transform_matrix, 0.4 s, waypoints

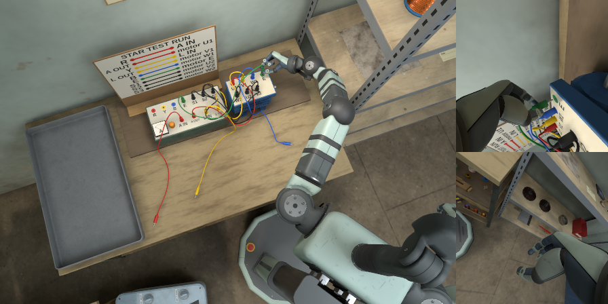R 383 -257 971, -28 -16 -94, 81 49 -33, 17, tips 13 18 104, 13 60 105, 5 36 63, -8 34 56. L 474 570 1014, -67 46 -58, -56 -83 -1, 1, tips 13 -30 104, 13 -50 105, 6 -37 53, -9 -36 47. Base. Camera -114 304 2268, 19 14 -97, 59 -81 0
right matrix: -0.520 0.806 -0.284 0.383 0.854 0.493 -0.165 -0.257 0.007 -0.328 -0.945 0.971; gripper: 0.017; thumb: 0.013 0.018 0.104; index: 0.013 0.060 0.105; middle: 0.005 0.036 0.063; ring: -0.008 0.034 0.056
left matrix: 0.485 -0.560 -0.671 0.474 -0.323 -0.828 0.458 0.570 -0.812 -0.005 -0.583 1.014; gripper: 0.001; thumb: 0.013 -0.030 0.104; index: 0.013 -0.050 0.105; middle: 0.006 -0.037 0.053; ring: -0.009 -0.036 0.047
base: 0.000 0.000 0.000

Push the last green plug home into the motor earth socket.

right index: 0.012 0.060 0.105; middle: 0.006 0.036 0.063; ring: -0.008 0.033 0.056
left matrix: 0.486 -0.561 -0.670 0.474 -0.325 -0.827 0.458 0.569 -0.812 -0.005 -0.584 1.009; gripper: 0.000; thumb: 0.015 -0.047 0.097; index: 0.016 -0.034 0.098; middle: 0.006 -0.038 0.053
